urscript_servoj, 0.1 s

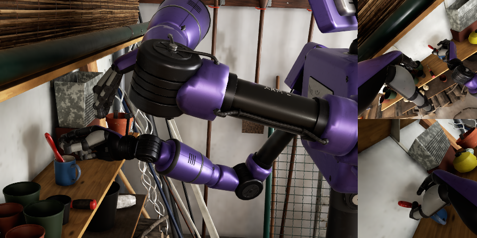R joints 25 13 -24 102 -36 -55 135, 980 -282 157, 92 37 -12, 37 -93 0, 18, tips 30 51 196, 30 114 198, 11 77 122, -17 72 109, -38 70 97. L joints 104 10 -75 104 68 -105 87, 660 -66 349, 0 0 -100, -100 0 0, 168, tips 26 18 216, 37 -182 218, 7 -183 219, -22 -184 213, -49 -181 180. Torso joints 620. Camera 446 1186 657, 6 -97 -25, -100 -7 3
servoj([0.4395, 0.2272, -0.4243, 1.7840, -0.6264, -0.9563, 2.3645]) # right
rq_move(227) # right
set_thumb([0.030, 0.051, 0.196]) # right
set_index([0.030, 0.114, 0.198]) # right
set_middle([0.011, 0.077, 0.122]) # right
set_ring([-0.017, 0.072, 0.109]) # right
set_little([-0.038, 0.070, 0.097]) # right
servoj([1.8075, 0.1782, -1.3127, 1.8066, 1.1871, -1.8269, 1.5236]) # left
rq_move(0) # left
set_thumb([0.026, 0.018, 0.216]) # left
set_index([0.037, -0.182, 0.218]) # left
set_middle([0.007, -0.183, 0.219]) # left
set_ring([-0.022, -0.184, 0.213]) # left
set_little([-0.049, -0.181, 0.180]) # left
set_torso([0.620])

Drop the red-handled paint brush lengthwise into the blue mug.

set_middle([0.011, 0.077, 0.126]) # right
set_ring([-0.017, 0.072, 0.113]) # right
set_little([-0.036, 0.067, 0.102]) # right
